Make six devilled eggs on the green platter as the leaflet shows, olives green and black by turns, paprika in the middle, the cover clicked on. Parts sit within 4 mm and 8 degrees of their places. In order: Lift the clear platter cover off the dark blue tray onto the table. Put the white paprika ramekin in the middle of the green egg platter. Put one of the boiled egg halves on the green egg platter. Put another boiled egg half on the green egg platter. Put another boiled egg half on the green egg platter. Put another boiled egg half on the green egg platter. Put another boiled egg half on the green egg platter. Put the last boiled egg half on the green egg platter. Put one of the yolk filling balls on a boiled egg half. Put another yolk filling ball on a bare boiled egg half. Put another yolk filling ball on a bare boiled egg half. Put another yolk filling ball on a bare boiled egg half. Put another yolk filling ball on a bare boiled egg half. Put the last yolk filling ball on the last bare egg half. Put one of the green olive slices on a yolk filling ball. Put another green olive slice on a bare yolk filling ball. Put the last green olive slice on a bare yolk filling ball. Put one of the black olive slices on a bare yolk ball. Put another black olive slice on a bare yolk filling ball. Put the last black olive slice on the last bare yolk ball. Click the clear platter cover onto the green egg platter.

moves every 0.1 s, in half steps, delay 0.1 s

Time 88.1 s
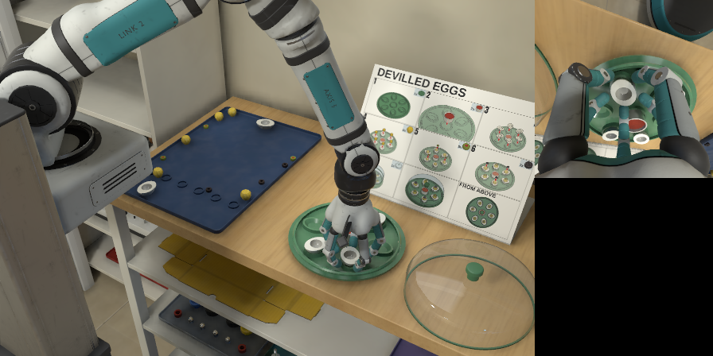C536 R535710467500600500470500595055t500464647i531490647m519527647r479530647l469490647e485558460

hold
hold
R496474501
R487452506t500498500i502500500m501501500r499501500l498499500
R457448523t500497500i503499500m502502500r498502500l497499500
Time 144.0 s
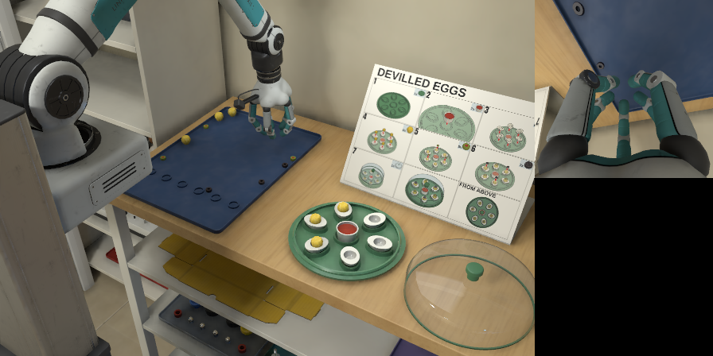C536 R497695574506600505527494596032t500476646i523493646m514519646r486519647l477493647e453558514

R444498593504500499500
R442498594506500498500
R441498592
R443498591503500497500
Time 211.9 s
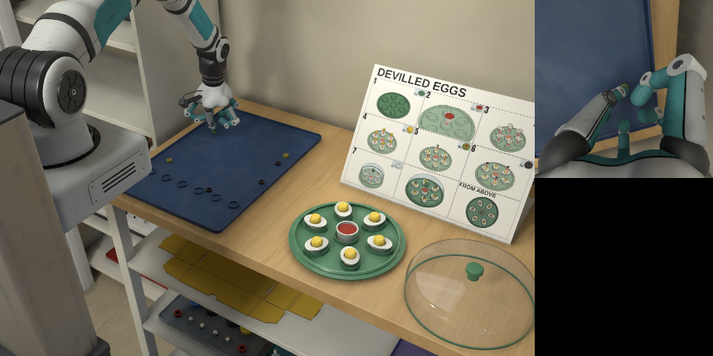C536 R455712606492599509526493596021t500499646i526492608m516522608r484522608l474492609e436578531

hold
hold
Rt500494503
hold
hold
Rt500493503
hold
hold
Rt500495502
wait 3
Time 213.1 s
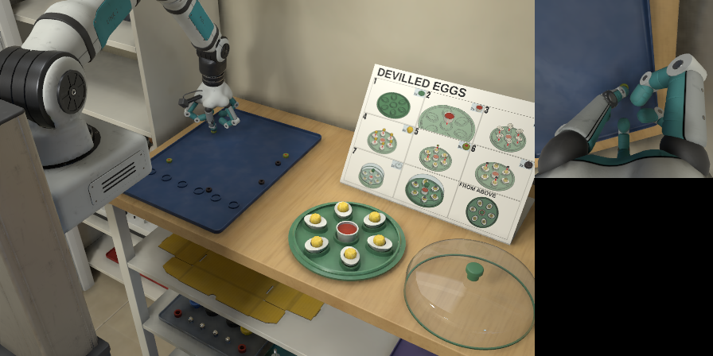C536 R455712606492599509526493596020t500499646i526492608m516522608r484522608l474492609e436578531

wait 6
Rt500496503
hold
hold
hold
Rt500494503
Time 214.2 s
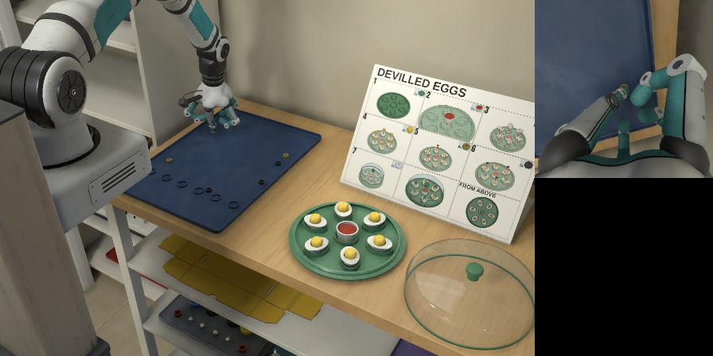C536 R455712606492599509526493596020t500500647i526492608m516522608r484522608l474492609e436578531

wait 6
Rt500494502
hold
hold
Rt500495502
Rt500496502
R501502494
R499496496495500497500
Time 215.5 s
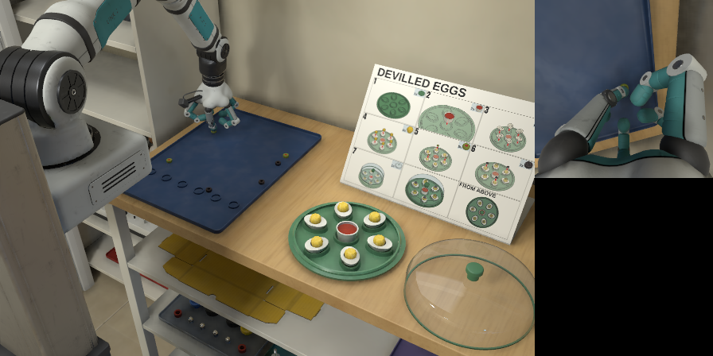C536 R455712606492599509526493596021t500499646i526492608m516522608r484522608l474492609e436578531

R500486497491500492500t500497502
R499480498488500489500t500497502
R499476498488500489500t500502499
R500484497492500494500t500504498
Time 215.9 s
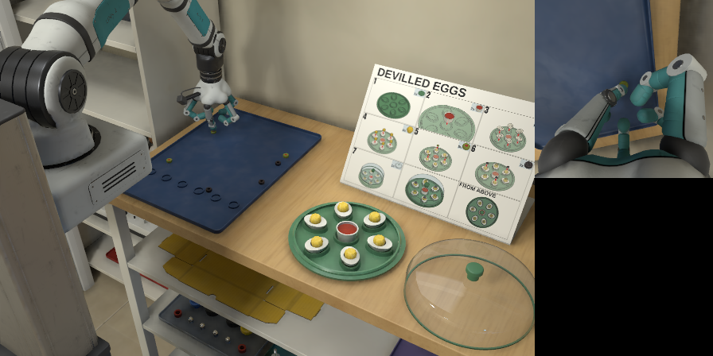C536 R455710605497600503525498597023t500496648i526492608m516522608r484522608l474492609e434578532

hold
hold
hold
Ri500500501
Rt500489504i505498512m501502509r499502509l495499511
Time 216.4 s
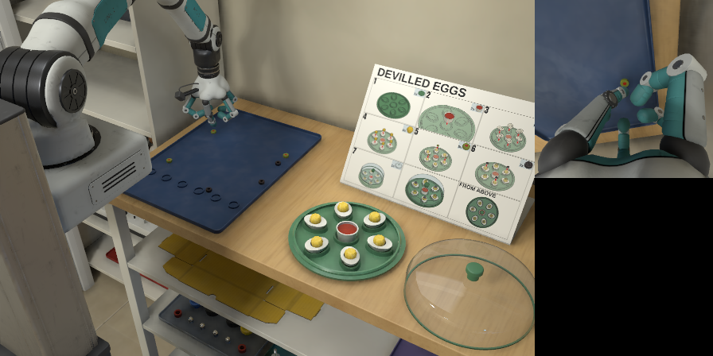C536 R455708605500600500525500597020t500500647i526492608m516522608r484522608l474492609e433577532

Rt500461510i528491532m510514529r490514529l472491531
Rt500437507i559481534m526536538r474536538l437480532
R500496497t500428498i578475511m531543529r469543529l427476514
Rt500450493i557482496m527538511r473538511l441480493
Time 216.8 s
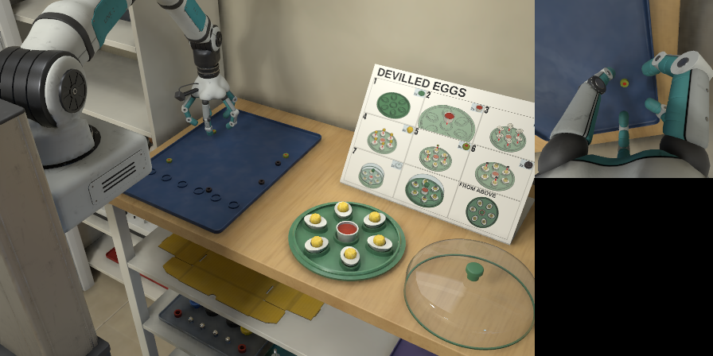C536 R455708605500600500525500597064t500465656i549484639m525534636r475535636l450484639e433578532

Rt500471492i529491488l469490487
Rt500487495i512496490m507509498r494509498
Ri508497493l495498496
Rt500501499m500499500r500500499l496499497
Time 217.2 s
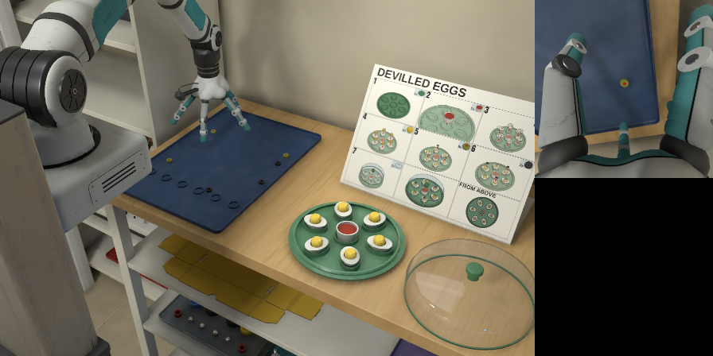C536 R455708605500600500525500597158t500412648i608465633m552572647r448572647l390464632e433577532

Rt500507499m497496500r502496500
Rt500510499m495493500r504493500
Rt500511500m494492500r505492500
Rt500509500m493492500r506492500
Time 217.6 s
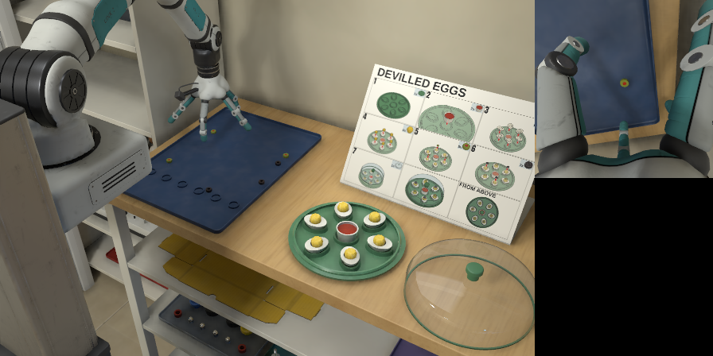C536 R455708605500600500525500597148t500419647i613463629m549567647r451567647l387463629e433577532

Rt500507500m493491500r506492500
Rm493491500r507491500
Rt500504500m494491500r506491500
Rt500505500m494491500r506491500
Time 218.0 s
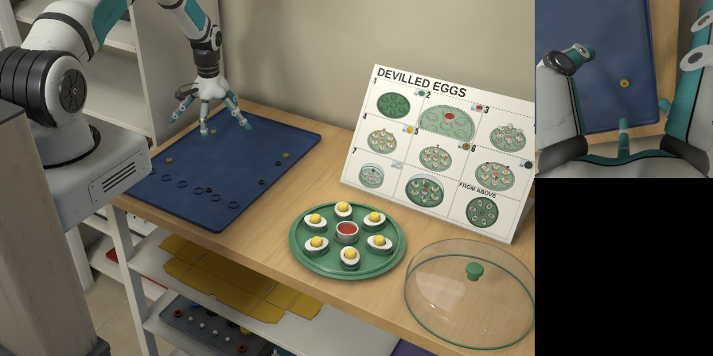C536 R455708605500600500525500597125t500428647i613463629m541556647r458557647l387464629e433577532

Rt500507500m494491500r506491500
Rt500508500m493491500r507491500
Rt500508500m493491500r507491500
Rt500508500m493491500r507491500
